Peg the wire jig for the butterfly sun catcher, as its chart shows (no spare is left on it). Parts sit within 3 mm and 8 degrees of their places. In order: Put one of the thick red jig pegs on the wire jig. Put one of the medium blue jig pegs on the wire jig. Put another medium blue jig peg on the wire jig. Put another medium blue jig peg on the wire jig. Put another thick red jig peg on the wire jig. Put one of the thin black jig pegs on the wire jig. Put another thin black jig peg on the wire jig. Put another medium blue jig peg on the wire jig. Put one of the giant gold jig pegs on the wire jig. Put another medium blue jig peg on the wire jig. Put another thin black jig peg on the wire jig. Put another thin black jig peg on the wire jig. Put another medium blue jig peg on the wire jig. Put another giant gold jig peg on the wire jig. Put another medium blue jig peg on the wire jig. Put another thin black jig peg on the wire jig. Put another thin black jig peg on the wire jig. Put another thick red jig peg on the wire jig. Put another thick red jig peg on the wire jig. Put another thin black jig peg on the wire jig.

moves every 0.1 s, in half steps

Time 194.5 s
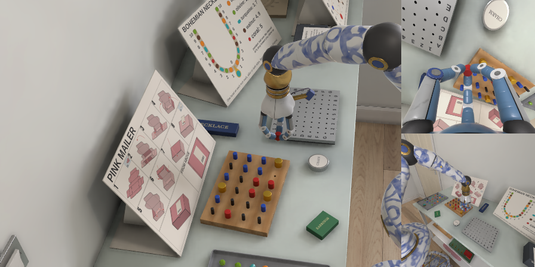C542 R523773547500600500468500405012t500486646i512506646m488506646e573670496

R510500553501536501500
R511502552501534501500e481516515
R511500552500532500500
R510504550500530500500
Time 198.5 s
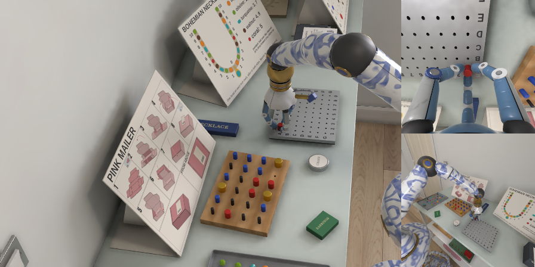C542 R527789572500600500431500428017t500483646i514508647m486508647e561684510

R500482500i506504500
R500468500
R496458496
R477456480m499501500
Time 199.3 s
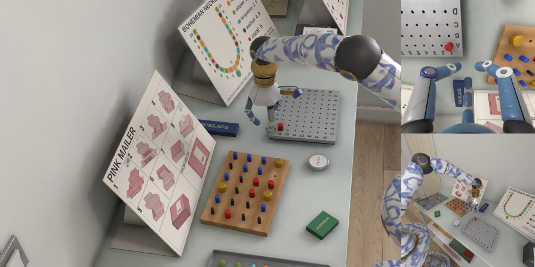C542 R514777561500600500431500428031t500477646i520512647m480511647e561682503

R421500442e475528475
R428506444
R433510450
R447518462
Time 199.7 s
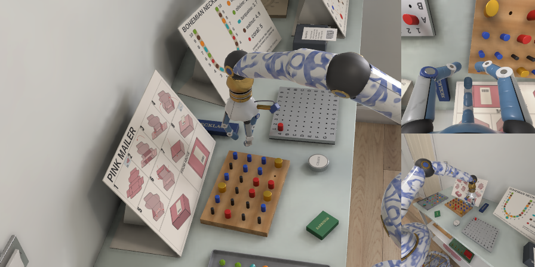C542 R498778549501600500431500428031t500477646i520512647m480511647e555689498

R465526473
R481524485
R493518495
R500510500
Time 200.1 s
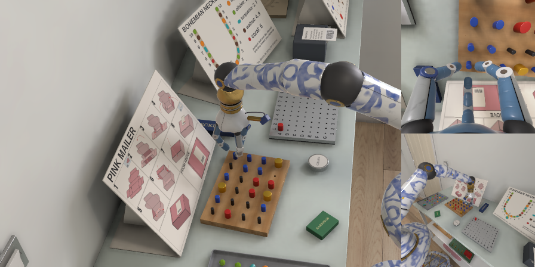C542 R493783545500600500431500428031t500477646i520512647m480512647e553693497

hold
hold
hold
hold
R500514500t500504501i495497500m505497500
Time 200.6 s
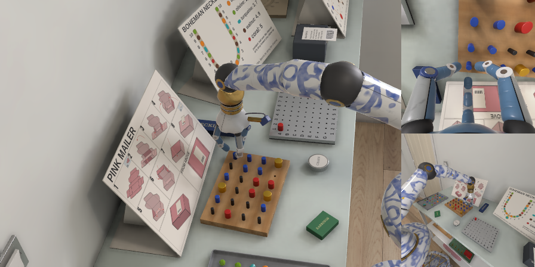C542 R493783545500600500431500428031t500477646i520512647m480512647e553693497

R499526499
R499522499t500504500m505497500
R500514497t500506500i495497500m505497500
Rt500506500i495497500m505497500
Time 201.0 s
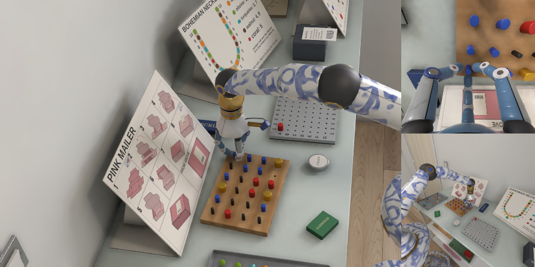C542 R493788545500600500431500428019t500482647i515509647m485508647e552695497

R500502500t500505500i495497500m505497500
Rt500506500i495497500m505497500
Rt500506500i495497500m505497500
Rt500503498i496498497m505498497
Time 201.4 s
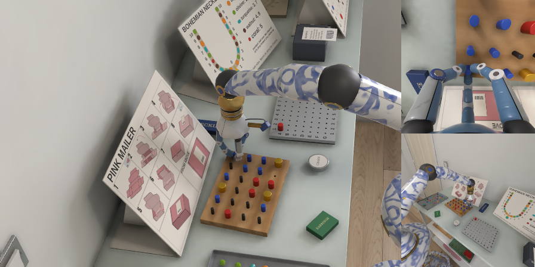C542 R493788545500600500431500428010t500487648i511506648m489506648e552695497

R500498500t500506496i490495494m510494494
R500488500t500510493i486492490m514492490
R500474500t500511494i486492491m514492491
R501460501
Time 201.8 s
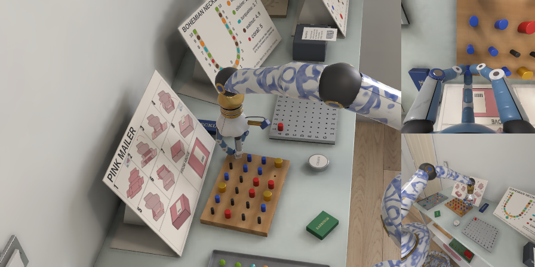C542 R493785545500600500431500428008t500488646i510506646m490506647e552694497

R505450506t500510495e512482495
R523452523
R542460541
R559476560
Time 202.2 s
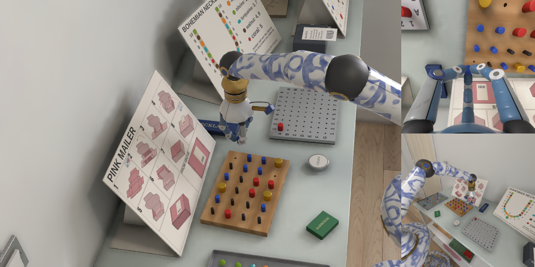C542 R497776550500600500431500428008t500488646i510506646m490506647e556688498

R568490568
R570498569
R571500571
R571500571e512492532
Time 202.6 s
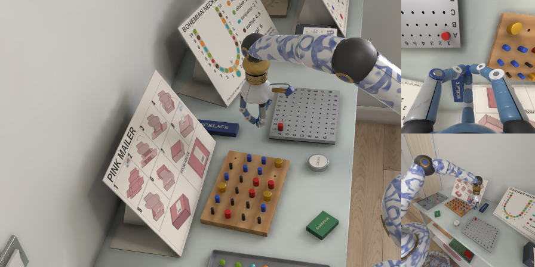C542 R512774565499600500431499428008t500488646i510506646m490506647e561683506

R571502571
R563508564
R556516557
R542528541
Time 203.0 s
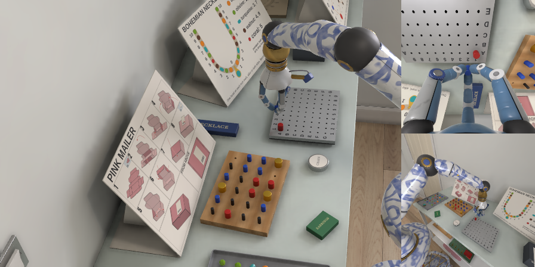C542 R526776579499600499431499428008t500488646i510506646m490506647e564683514

R525536525
R511534512501500499500
R504528504
R500520500
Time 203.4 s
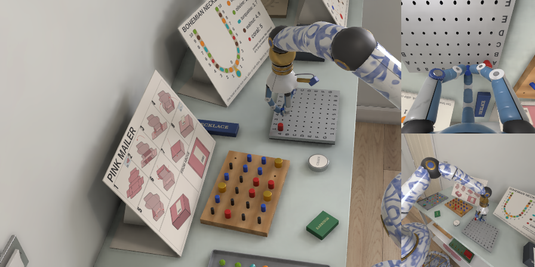C542 R530784583500600500431500428008t500488646i510506646m490506647e563685517

R500512500
R500506500
hold
hold
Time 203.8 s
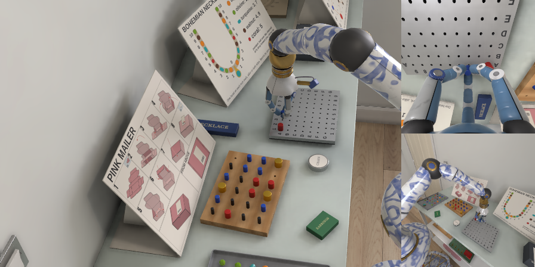C542 R530785583500600500431500428008t500488646i510506646m490506647e562686517

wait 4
R499500499
hold
R499504499
R499508499
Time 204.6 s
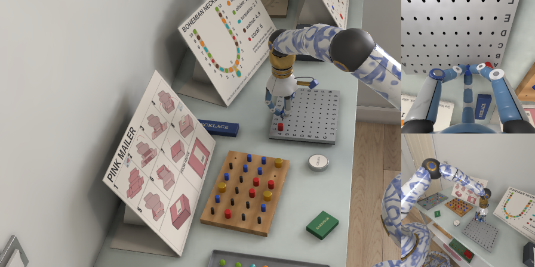C542 R530786583500600500431500428008t500488646i510506646m490506647e562686517

R500510500
R500510500
R500510500
R500510500
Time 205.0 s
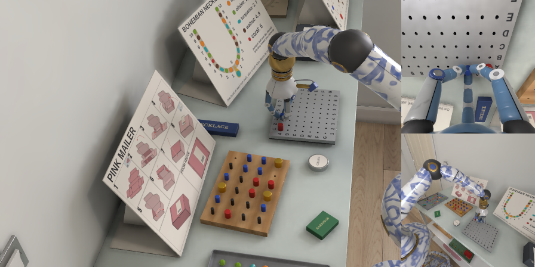C542 R530788583500600500431500428008t500488646i510506646m490506647e561687518

R500506500
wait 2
Rt500505497i493496496m507496496
R499500501t500501500i499500500m501500500
Rt500499500i501500500m499500500
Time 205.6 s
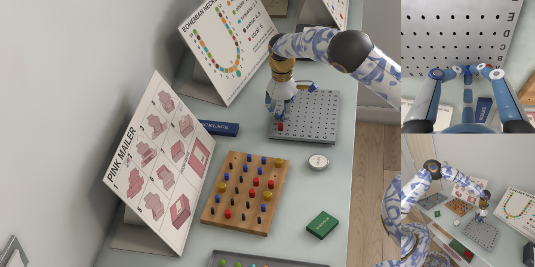C542 R529789583500600500431500428009t500487646i511506646m490506647e561687518

R500500500t500499500i501501500m499501500
Rt500498500i501501500m498501500
Rt500497500i502501500m498501500
R500492500t500491500i508505500m492505500
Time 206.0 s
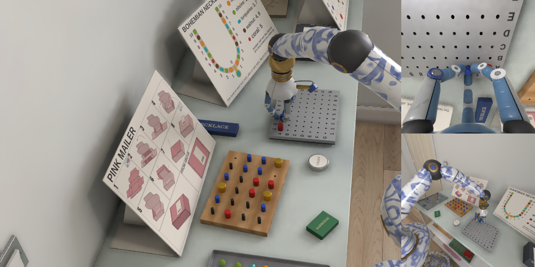C542 R529789583500600500431500428014t500484647i513507647m488507647e561687518

R500480500m492505500
R500466500m493504500e503490489
R496454493
R479456468
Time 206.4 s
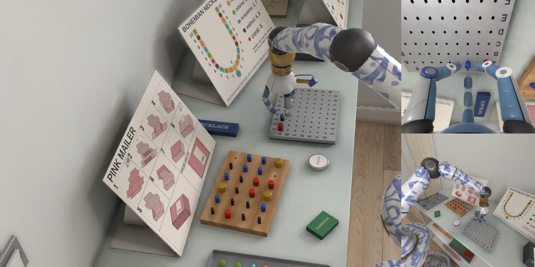C542 R529782582500600500431500428030t500476647i520511647m480512647e562685516

R461464441
R448480421
R441494413
R441500410e489502446
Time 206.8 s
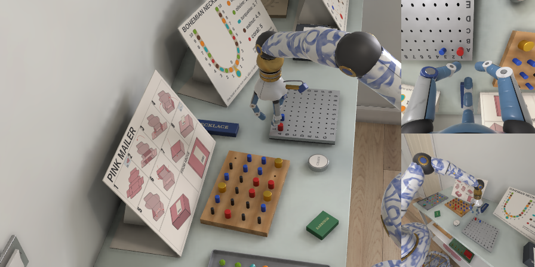C542 R519777566500600500431500428031t500476647i520512647m480512647e562681505

R440502409e487504447
R444504413e488506454
R449508425499500501500e489510461
R459518440
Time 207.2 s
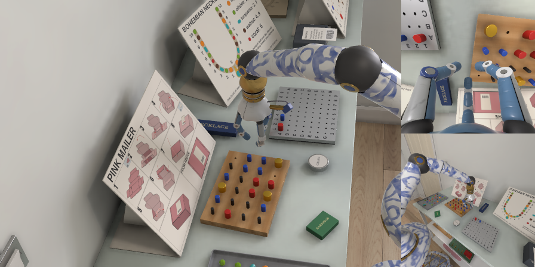C542 R507778548500600500431500428031t500476647i520512647m480512647e560683495

R471524456
R484524476
R493520493
R500512500
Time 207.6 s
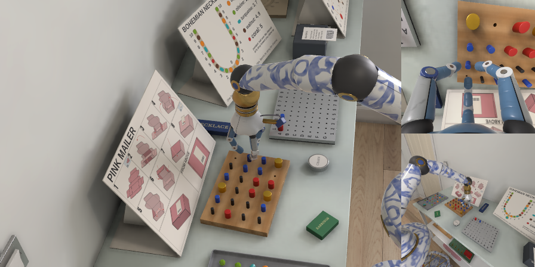C542 R502783541500600500431500428031t500476647i520512647m480512647e558686492

hold
hold
hold
hold
R500512500t500505500i495497500m505497500
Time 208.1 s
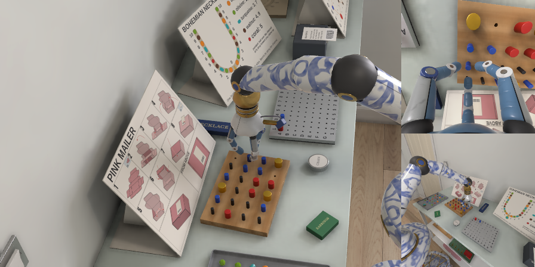C542 R503784541500600500431500428031t500476647i520512647m480512647e558686492

R500526500
R500524500t500505500i495497500
R500514500t500505500i495497500m505497500
Rt500505500i495497500m505497500
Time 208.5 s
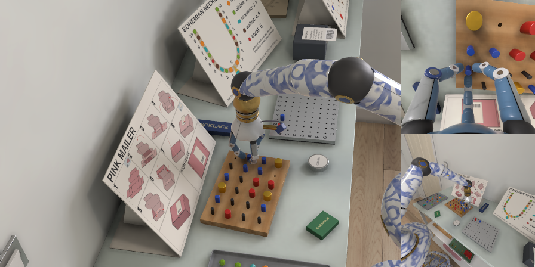C542 R503788541500600500431500428019t500482647i515509647m485509647e556687493

Rt500505500i495497500m505497500
Rt500505500i495497500m505497500
Rt500505500i495497500m505497500
Rt500502499i496498498m504497498
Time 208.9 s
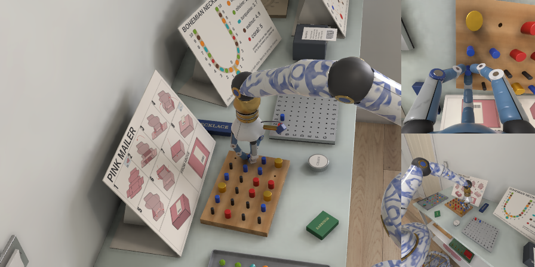C542 R503788541500600500431500428010t500487647i511506648m489507648e556687493

R500498500t500506496i491495494m509494494
R500488500t500510494i486492490m514492490
R500474500t500511494i486492491m515492491
R501458501
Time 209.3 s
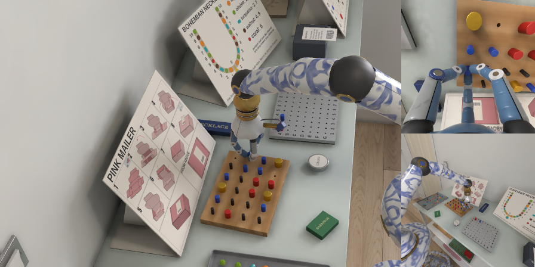C542 R503785541500600500431500428008t500488646i510506646m490506647e557686493

R505448509m514493492
R521450532
R535462560e513486523
R546478582
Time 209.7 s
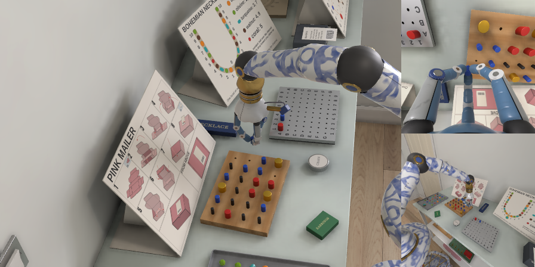C542 R507775549500600500431500428008t500488646i510506646m490506647e561682495

R552492591
R556500595
R556500595
R556500595501500499500e503512554
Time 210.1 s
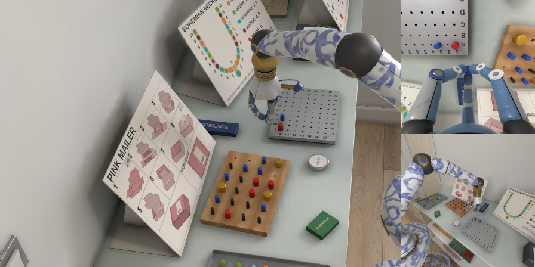C542 R518774569500600499431499428008t500488646i510506646m490506647e563682508

R554502594e501516552
R550506586
R545512575
R535526557
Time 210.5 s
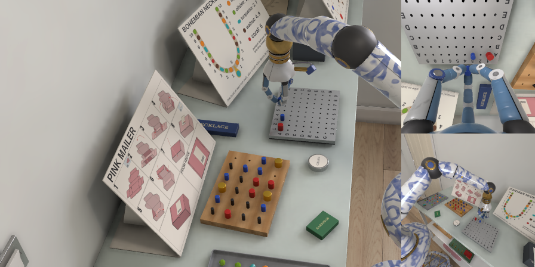C542 R529776588500600500431500428008t500488646i510506646m490506647e564685520

R522536539
R510536520
R503530506
R500522500
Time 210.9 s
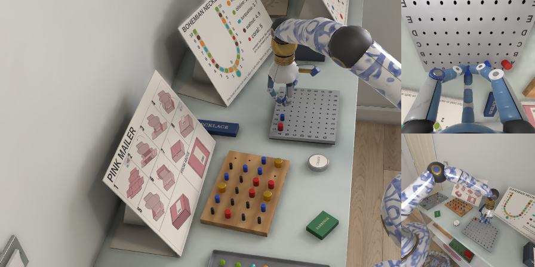C542 R532784594500600500431500428008t500488646i510506646m490506647e563689525

R500514500
hold
hold
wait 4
Rm513492491
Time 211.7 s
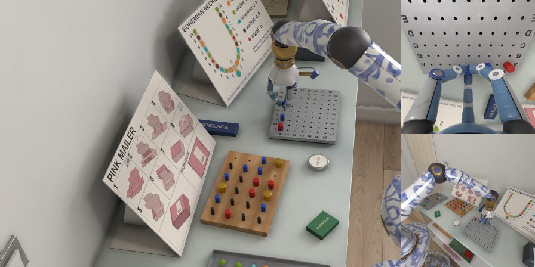C542 R532785594500600500431500428008t500488646i510506646m490506647e562690525

hold
hold
hold
R499502499
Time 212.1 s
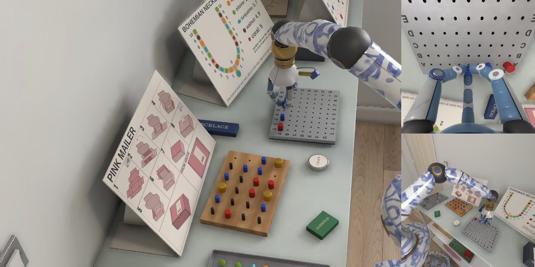C542 R532785594500600500431500428008t500488646i510506646m490506646e562690525

R499506499
R500508500
R500510500
R500510500
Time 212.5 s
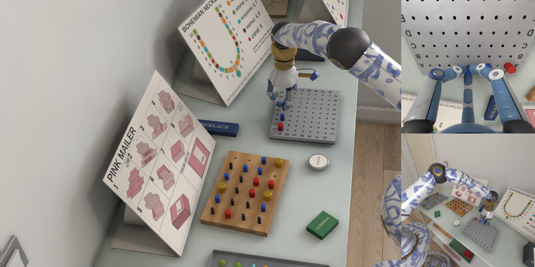C542 R532787594500600500431500428008t500488646i510505646m490506646e562690525

R500514500
R500518500
R500498500
Ri488492493m512493494
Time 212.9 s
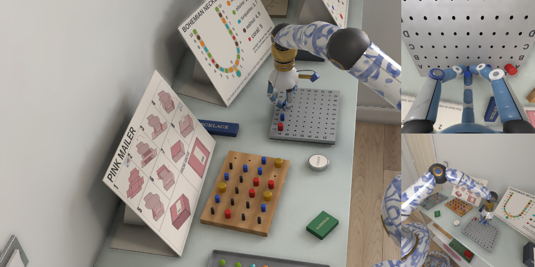C542 R532787594500600500431500428008t500487646i510506646m490506645e562690525

hold
hold
hold
R500500500
hold
